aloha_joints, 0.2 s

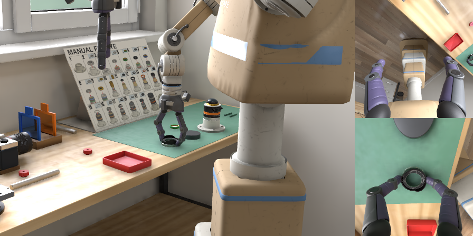R joints 2 80 -48 105 -47 -21 -34, 178 -494 17, 0 0 -100, -72 70 0, 50, tips 0 -34 146, 0 33 146. L joints 124 -14 -104 78 -74 36 -87, 347 -13 351, 0 0 -100, 0 -100 0, 126, tips 0 75 146, 0 -74 147. Torso joints 574. Base. Camera 260 1179 546, -6 -96 -26, -100 5 3
[2.160, -0.236, -1.824, 1.368, -1.294, 0.629, -1.521, 1.00, 0.000, 0.075, 0.146, 0.000, -0.074, 0.147, 0.037, 1.402, -0.832, 1.838, -0.821, -0.361, -0.595, 0.40, 0.000, -0.034, 0.146, 0.000, 0.033, 0.146, 0.574, 0.000, 0.000, 0.000]

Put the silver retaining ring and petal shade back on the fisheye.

[2.160, -0.236, -1.824, 1.368, -1.294, 0.629, -1.521, 1.00, 0.000, 0.075, 0.146, 0.000, -0.074, 0.147, 0.037, 1.402, -0.832, 1.837, -0.821, -0.361, -0.596, 0.27, 0.000, -0.010, 0.140, 0.000, -0.002, 0.135, 0.574, 0.000, 0.000, 0.000]
